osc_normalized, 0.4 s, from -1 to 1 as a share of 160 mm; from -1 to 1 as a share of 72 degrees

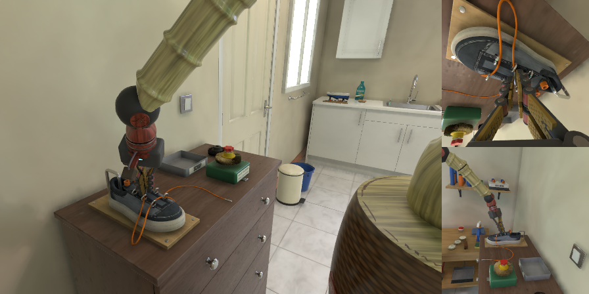R 670 -150 112, 25 -41 -88, 96 21 17, 5. Base. Camera 354 389 440, 18 -92 -33, -98 -20 1

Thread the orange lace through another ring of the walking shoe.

[-0.034, -0.087, 0.110, -0.085, -0.019, -0.122, 1.00, 0.000, 0.000, 0.000]
